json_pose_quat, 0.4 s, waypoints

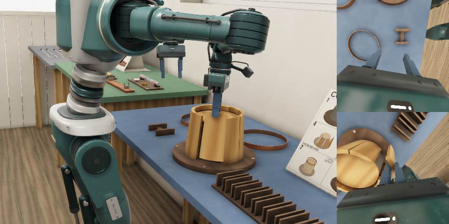R 314 -244 999, -7 -6 -100, -68 -72 9, 12. L 401 219 1022, -4 -25 -97, -98 22 -1, 61. Base. Camera -355 -1211 1330, 45 85 -28, 89 -45 4
{"right": {"position": [0.314, -0.244, 0.999], "rotation": [0.040, 0.928, -0.369, -0.021], "gripper": 0.012}, "left": {"position": [0.401, 0.219, 1.022], "rotation": [0.095, 0.619, -0.775, 0.083], "gripper": 0.061}, "base": [0.000, 0.000, 0.000]}

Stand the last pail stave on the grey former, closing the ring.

{"right": {"position": [0.323, -0.207, 0.980], "rotation": [0.036, 0.921, -0.388, -0.021], "gripper": 0.000}, "left": {"position": [0.401, 0.219, 1.023]}}
